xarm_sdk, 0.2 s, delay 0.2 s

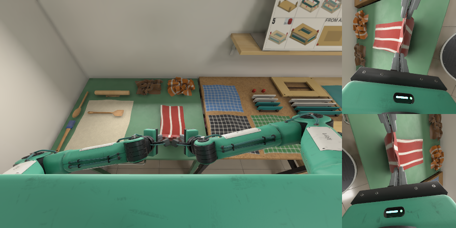R 405 -56 900, 59 30 -75, 79 0 61, 3. L 405 56 900, 57 -32 -76, -80 0 -60, 3. Base. Head 0 55. Camera 126 0 1506, 57 0 -82, 0 -100 0
right.set_servo_cartesian([404.8, -56.5, 900.1, 140.7, -14.0, 100.9])
right.set_gripper_position(22)
left.set_servo_cartesian([405.0, 56.0, 900.1, -141.5, -14.6, -101.5])
left.set_gripper_position(21)
base.move(0.0, 0.0, 0.0)
head.move(0.0, 55.1)

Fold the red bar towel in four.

right.set_servo_cartesian([449.0, -57.3, 925.7, 153.5, -15.9, 97.6])
right.set_gripper_position(26)
left.set_servo_cartesian([448.8, 55.1, 925.4, -154.4, -16.3, -98.1])
left.set_gripper_position(26)
base.move(0.1, -0.1, 0.0)
